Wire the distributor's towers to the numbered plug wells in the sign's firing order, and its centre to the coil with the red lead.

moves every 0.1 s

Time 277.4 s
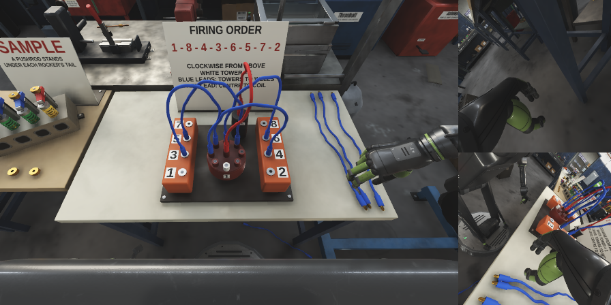C557 R587615300500600500400500498040t515519624i524575626m506575625r490540566l479539560e634545237 L395725255500600499593500464040t515481624i523426625m507425625r490459566l479460559e415615203 E500557

Le532507490
Le533507492
Le533508495
Le534507499
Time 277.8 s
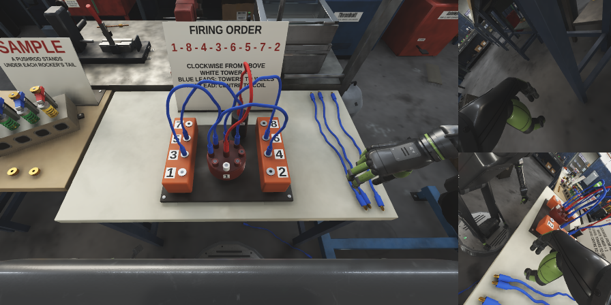C557 R587615300500600500400500498040t515519624i524575626m506575625r490540566l479539560e634545237 L395725255500600499593500464040t515481624i523426625m507425625r490459566l479460559e429618199 E500557

L499499501e534507502
R499499501 Le533507505
Le531506507
L500500500e529506510
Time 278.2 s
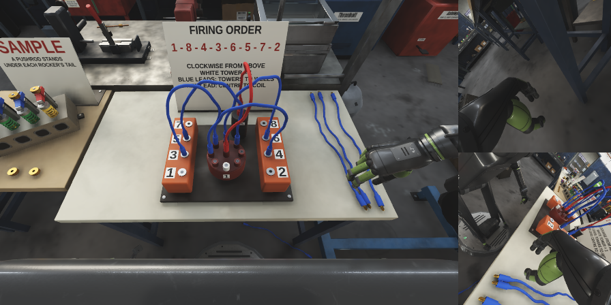C557 R587615300500600500400500498040t515519624i524575626m506575625r490540566l479539560e634546237 L395725255500600500593500464040t515481624i523426625m507425625r490459566l479460559e442621201 E500557

Le528505512
Le524505512
hold
hold
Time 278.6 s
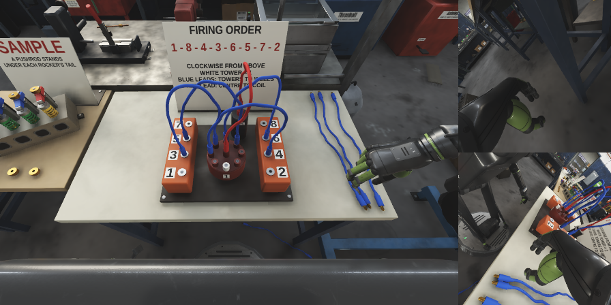C557 R587615300500600500400500498040t515519624i524575626m506575625r490540566l479539560e634546237 L395725255500600500593500464040t515481624i523426625m507425625r490459566l479460559e451623205 E500557

hold
L499500500
B499498497
B495492490
B491483479
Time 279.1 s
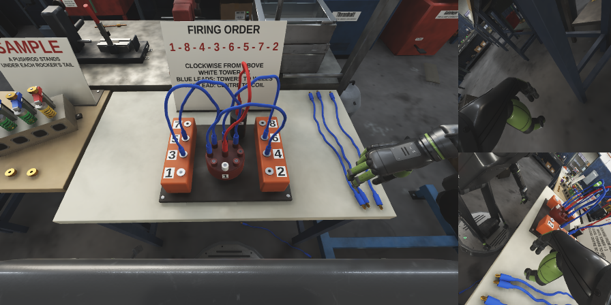C557 R588615300500600500400500498040t515519624i524575626m506575625r490540566l479539560e635545237 L396725255500600499593500464040t515481624i523426625m507425625r490459566l479460559e453623204 E500557

B486475469
B481468459
B477462451
B473456443
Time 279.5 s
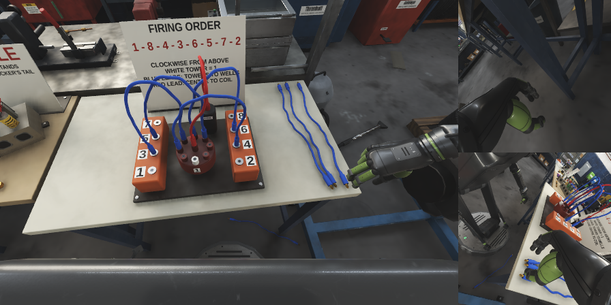C557 R588615300500600500400500498040t515519624i524575626m506575625r490540566l479539560e635545237 L395725254500600499593500464040t515481624i523426625m507425625r490459566l479460559e452623204 E500557

B470451437
B467447432
B465444427
B463443425
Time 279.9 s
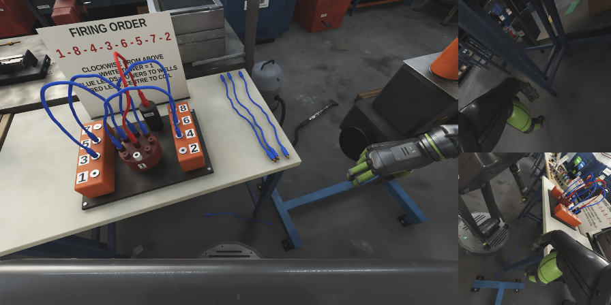C557 R587615300500600500400500498040t515519624i524575626m506575625r490540566l479539560e634545237 L395725255500600499593500465040t515481624i523426625m507425625r490459566l479460559e452623204 E500557

B463443424
B464444426
B465444427
B467447431
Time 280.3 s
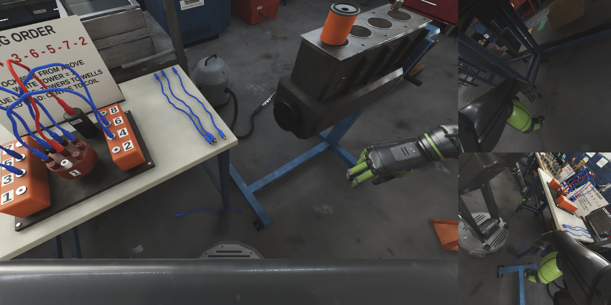C557 R587615300500600500400500498040t515519624i524575626m506575625r490540566l479539560e633546237 L394725255499600499594500465040t515481624i523426625m507425625r490459566l479460559e451623205 E500557

B469450435
B472456442
B476461449
B480467457
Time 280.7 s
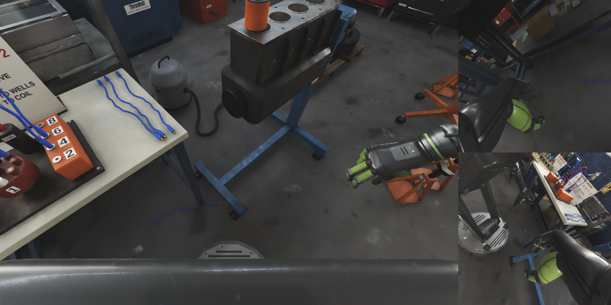C557 R586615301500600500400500498040t515519624i524575626m506575625r490540566l479539560e633546238 L394725255499600500594501465040t515481624i523426625m507425625r490459566l479460559e450623206 E500557

B485474467
B489481476
B494489487
B498497494
